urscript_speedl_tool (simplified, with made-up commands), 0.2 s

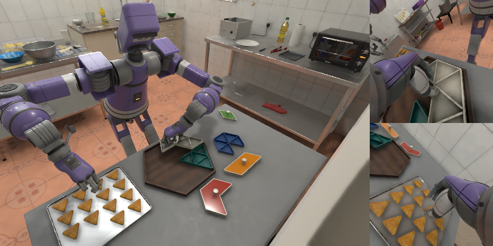R -319 595 403, 0 100 0, 87 0 -49, 34, tips 15 22 125, 23 71 125, 6 71 125, -10 40 66. L -47 671 691, 0 100 0, 98 0 21, 31, tips 15 -18 125, 23 -61 126, 6 -66 125, -10 -43 55. Base. Camera 1602, 1 62 79, 100 -2 0

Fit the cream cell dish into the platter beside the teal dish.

right: speedl(in_tool([0.000, 0.000, 0.000, 0.00, 0.00, 0.00]), a=5)
right: rq_move(165)
right: set_thumb([0.000, 0.000, 0.000])
right: set_index([0.000, 0.000, 0.000])
right: set_middle([0.000, 0.000, 0.000])
right: set_ring([0.000, 0.000, 0.000])
left: speedl(in_tool([0.001, -0.016, 0.012, 0.00, 0.00, 0.00]), a=5)
left: rq_move(212)
left: set_thumb([0.000, 0.000, 0.000])
left: set_index([0.000, 0.000, 0.000])
left: set_middle([0.000, 0.000, 0.000])
left: set_ring([0.000, 0.000, 0.000])
set_base([0.000, 0.000, 0.00])
